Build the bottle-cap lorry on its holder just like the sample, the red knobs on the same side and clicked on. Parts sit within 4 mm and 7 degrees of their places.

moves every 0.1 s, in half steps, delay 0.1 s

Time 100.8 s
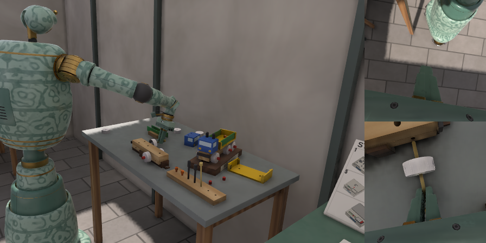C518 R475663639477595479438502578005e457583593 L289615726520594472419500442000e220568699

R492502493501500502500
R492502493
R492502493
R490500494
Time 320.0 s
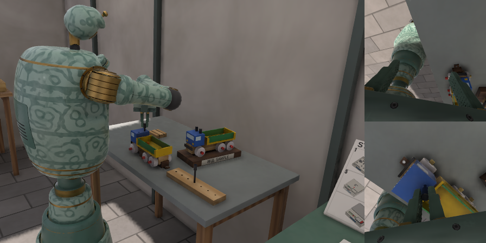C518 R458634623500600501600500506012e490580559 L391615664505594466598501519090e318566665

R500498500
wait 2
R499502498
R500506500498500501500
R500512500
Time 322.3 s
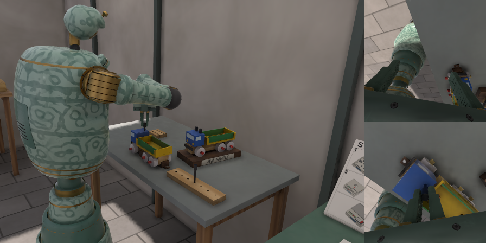C518 R457634623500600500600500506012e490579559 L391615664505594466598501519090e318566665

R502510495502502499500
R501512497
R500514500499500498500
R500514500
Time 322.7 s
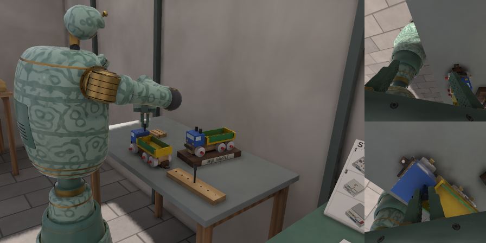C518 R458635622500600501600500505012e491581558 L391615664505594466598501519090e318566665

R499514498
R499512498
R500512500
R500512500
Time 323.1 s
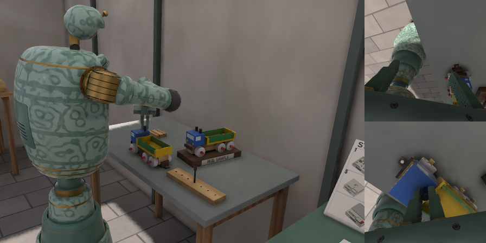C518 R458638622501600500600499505013e490582558 L391615664505594466598501519090e318566665

hold
R499504498
hold
hold
R499504498500500500513
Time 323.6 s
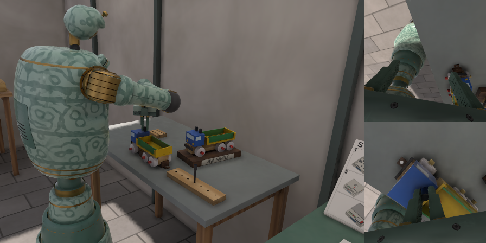C518 R458639622501600500600499505012e490583558 L391615664505594466598501519090e318566665

hold
hold
R500500500
hold
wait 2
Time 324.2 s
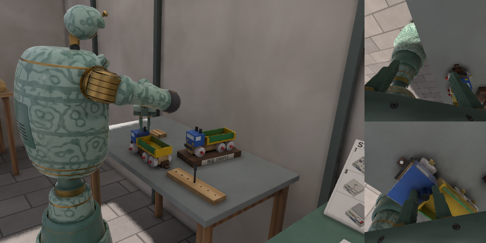C518 R458639622501600500600499505025e490583558 L391615664505594466598501519090e318566665

R500482500
R503462496
R512448483500502500500
R526448463500504500500
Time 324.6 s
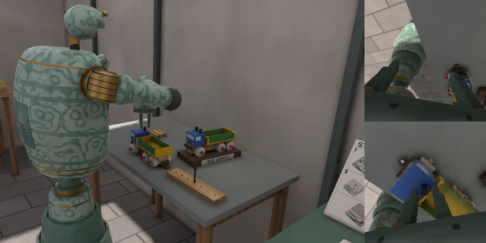C518 R458634622501600500600499505025e491581558 L391615664505594466598501519090e318566665

R547466437500506500500
R562490414500506500500
R568506402497508499500
R569508399497508499503
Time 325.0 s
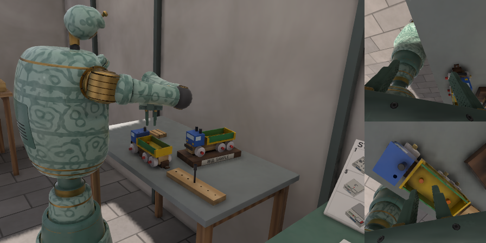C518 R468628608501600501600499501025e501576547 L391615664505594466598501519090e318566665

R569508399498508501500
R570508399498510501500
R570508399498510501500
R571508400497510499500
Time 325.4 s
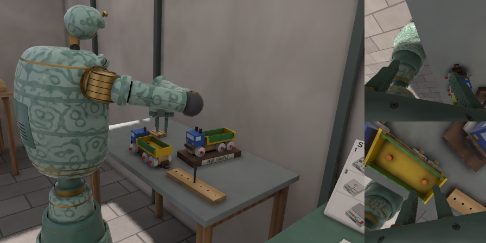C518 R483629587501600500600499494028e511576525 L391615664505594466598501519090e318566665

R570508401497510499500
R570508401498508501503
R570508399498508501500
R570508399497510499500
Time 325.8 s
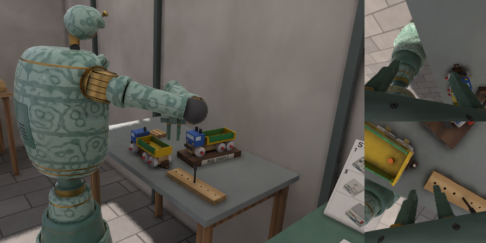C518 R497630567501600500599499488032e513575500 L391615664505594466598501519090e318566665

R570506401499510498500
R569506404500508500500
R562506409498506501500
R554506420497506499500
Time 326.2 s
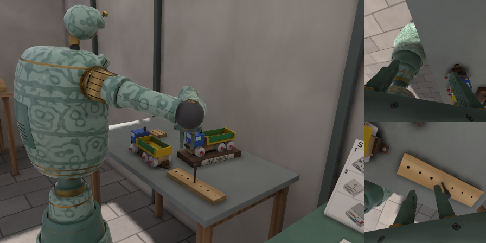C518 R512631547501600500598499482031e509572478 L391615664505594466598501519090e318566665

R542504439499504498500
R528504462500504500500
R513502480
hold
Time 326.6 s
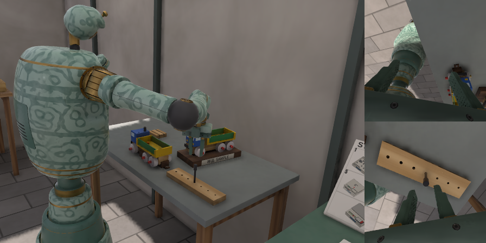C518 R519632535501600499598499479031e504569467 L391615664505594466598501519090e318566665

hold
R500502500
R500504500
R500520500
R497536499
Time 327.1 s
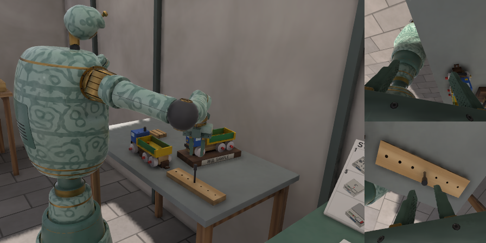C518 R520632535501600499598499479031e504569466 L391615664505594466598501519090e318566665

R497544499
R499542498
R500538500
R500534500
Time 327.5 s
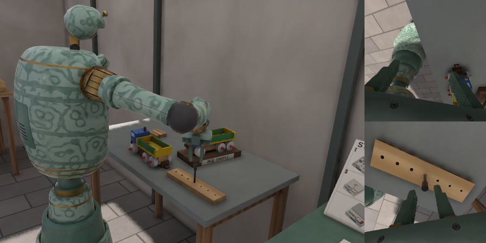C518 R519640535501600498598499479031e504571467 L391615664505594466598501519090e318566665

R500530500
R499526498
R497516499
hold
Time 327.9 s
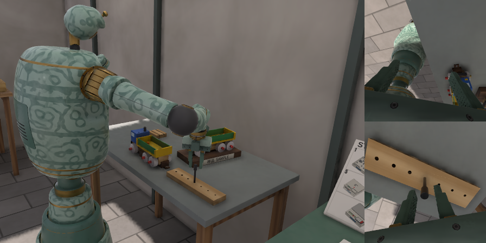C518 R519646535501600498598499479031e504574468 L391615664505594466598501519090e318566665

R500502500
R500502500500498500468
hold
hold
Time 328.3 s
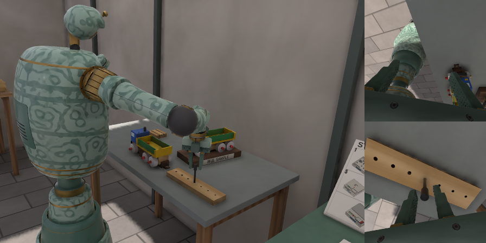C518 R519647535501600499598499480014e504574468 L391615664505594466598501519090e318566665

hold
hold
hold
R500482500
R500464500
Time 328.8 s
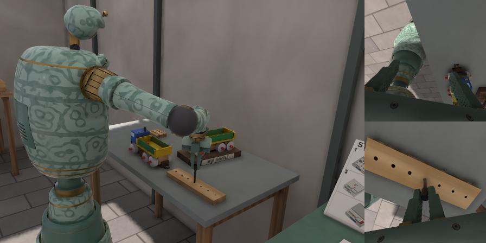C518 R519647535501600498598499480012e504574468 L391615664505594466598501519090e318566665

R496454506
R486454516500502500500
R467452541500504500500
R447452564500506500500
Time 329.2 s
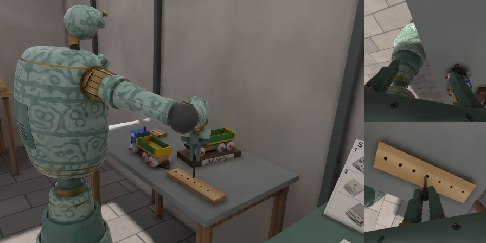C518 R517637537501600499598499479012e504572468 L391615664505594466598501519090e318566665

R431452581498506501500
R423452589498508501500
R422456592500508500500
R422458594500508500500
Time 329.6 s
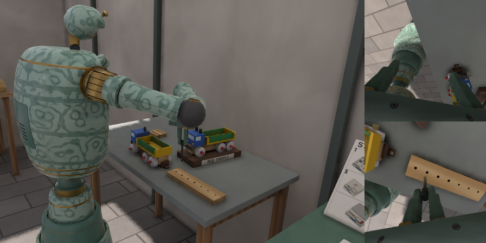C518 R503627555502600499596498474012e510572481 L391615664505594466598501519090e318566665

R419462593500510500500
R419464593501510502500
R418468596501510502500
R418472596501510502500
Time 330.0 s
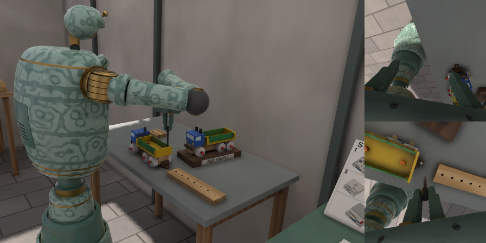C518 R487619575501600499595498467012e514569506 L391615664505594466598501519090e318566665

R418476596502510499500
R417478599503510501500
R415482600503510501500
R417488599503510501500
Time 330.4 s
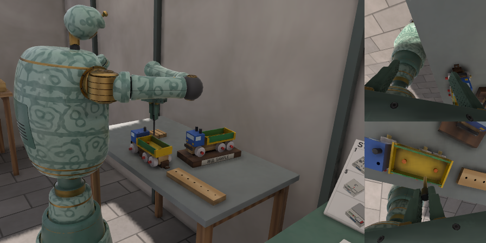C518 R470613595502600499592498461012e510562533 L391615664505594466598501519090e318566665

R422494592503508501500
R430498584503508501500
R446502562
R465504542
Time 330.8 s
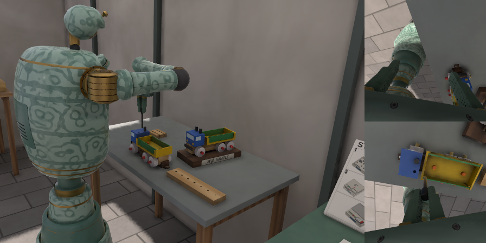C518 R454612614502600499589498455012e498559555 L391615664505594466598501519090e318566665

R484504521503502501500
hold
hold
hold
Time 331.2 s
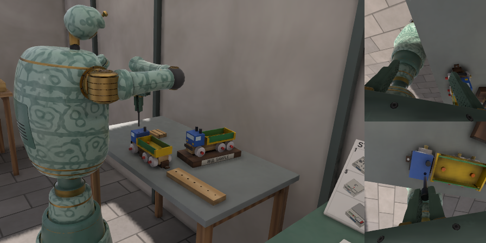C518 R451612618502600500589498454012e493559560 L391615664505594466598501519090e318566665

hold
R500516500
R500530500
R499534498
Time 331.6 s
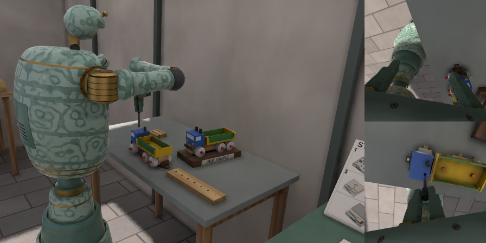C518 R451614618502600500589498454012e493560560 L391615664505594466598501519090e318566665

R499528498
R499516498
hold
R500502500
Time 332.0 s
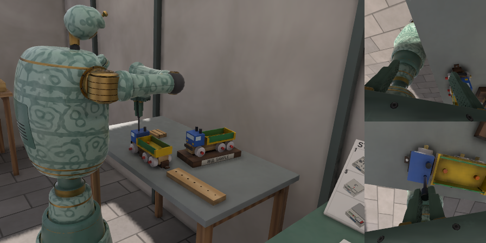C518 R451619618502600500589498454012e493564560 L391615664505594466598501519090e318566665

hold
R499502498500498500500
R499504498
R502508499503500501500
R502510499
R500512500
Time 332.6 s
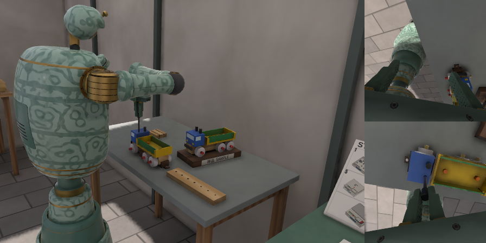C518 R451620618501600500589499455012e493565560 L391615664505594466598501519090e318566665

R499512498
R499512498
R500510500
R500512500
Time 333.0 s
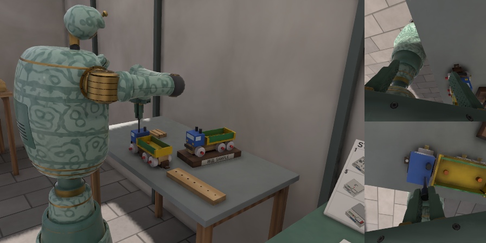C518 R451622617501600501589499455012e493566559 L391615664505594466598501519090e318566665

R500514500
R499514498
R499512498
R500512500
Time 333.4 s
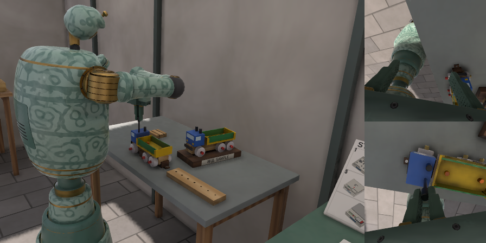C518 R451624617501600501589499455012e493568559 L391615664505594466598501519090e318566665

R500514500
R499514498
R499512498
R500512500
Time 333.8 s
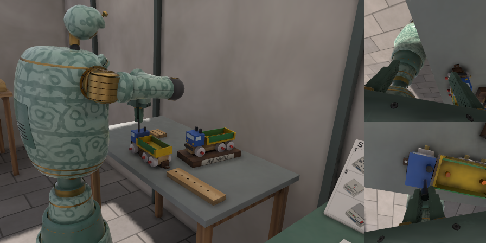C518 R451627617501600501589499455012e493570559 L391615664505594466598501519090e318566665

R500512500
R500514500
R499514498
R499512498
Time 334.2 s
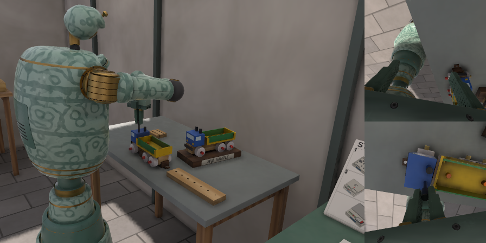C518 R451629618501600501589499455012e493572559 L391615664505594466598501519090e318566665

R499512498
R500512500
R500514500
R500514500
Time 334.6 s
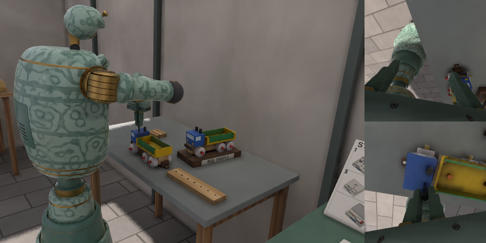C518 R451632617501600501589499455012e492573559 L391615664505594466598501519090e318566665

R500512500
R499512498
R499514498
R500514500
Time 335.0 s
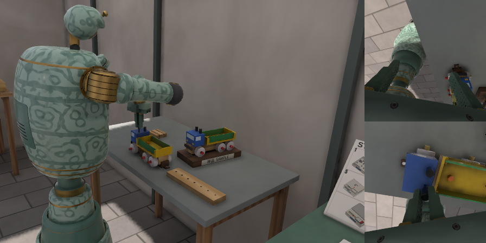C518 R451634617501600501589499455012e492575559 L391615664505594466598501519090e318566665

R500512500
R500512500
R499514498
R499514498
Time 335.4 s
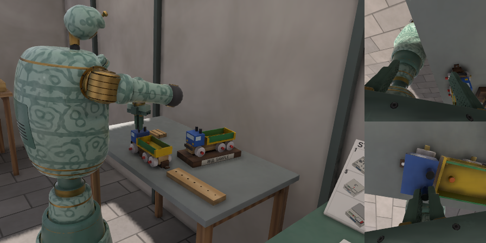C518 R451637618501600501589499455012e492577559 L391615664505594466598501519090e318566665

R500512500
R500510500
R500508500500498500500
hold
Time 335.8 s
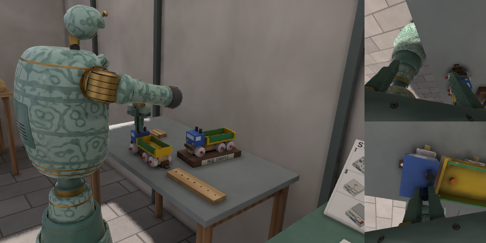C518 R451639618501600501589499455012e491578558 L391615664505594466598501519090e318566665

R500502500500500500500
hold
hold
R499502498
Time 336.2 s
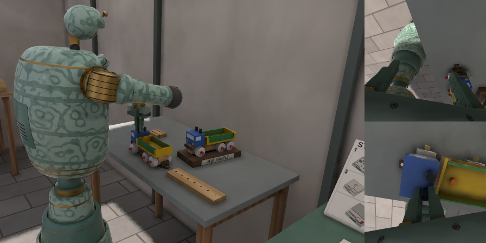C518 R451639618501600501589499455012e491578558 L391615664505594466598501519090e318566665

hold
hold
hold
R499502498500500500514
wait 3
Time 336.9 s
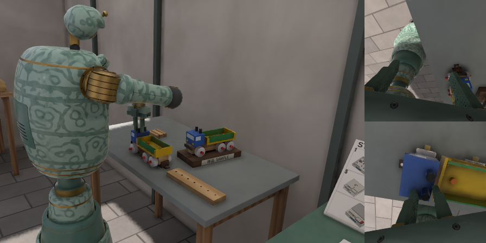C518 R451639617501600501589499455026e491578558 L391615664505594466598501519090e318566665

R500500500
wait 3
R499486498
R499466498500500500505
R498444496
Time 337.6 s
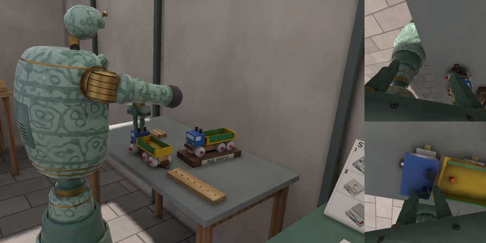C518 R451637617501600501589499455026e492578558 L391615664505594466598501519090e318566665

R495430494498500501528
R486426485
R480432478500500500511
R483450479
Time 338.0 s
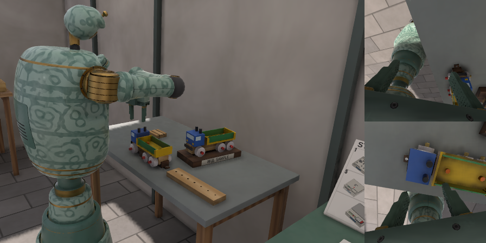C518 R449623616501600501589499455070e493568559 L391615664505594466598501519090e318566665

R488468486
R494486492
hold
hold
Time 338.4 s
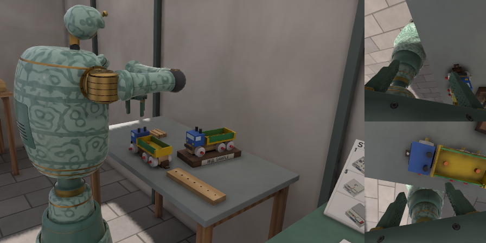C518 R447616613501600501589499455070e494561559 L391615664505594466598501519090e318566665

hold
hold
hold
hold
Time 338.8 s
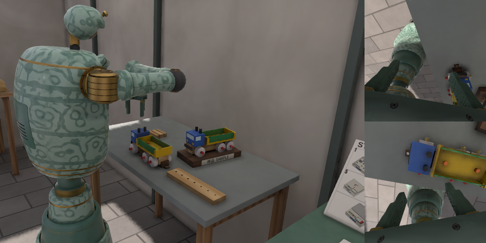C518 R447616613501600501589499455070e494561559 L391615664505594466598501519090e318566665

hold
hold
hold
hold
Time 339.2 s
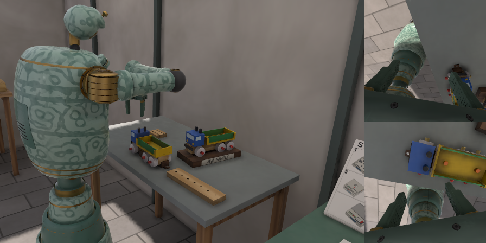C518 R447616613501600501589499455070e494561559 L391615664505594466598501519090e318566665

done
